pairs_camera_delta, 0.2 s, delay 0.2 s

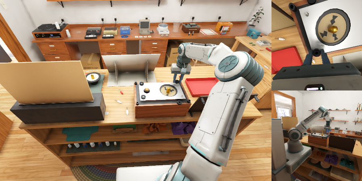R 275 -64 866, 0 71 71, -99 -7 7, 28. Base. Head -3 45. Camera 736, 0 -71 -70

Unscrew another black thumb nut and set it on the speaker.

position x=-1 y=-6 z=-10 rotation rx=+0.2 ry=+2.2 rz=+2.1 grip=-28 | base forward=+0 left=+0 turn_left=+0.0
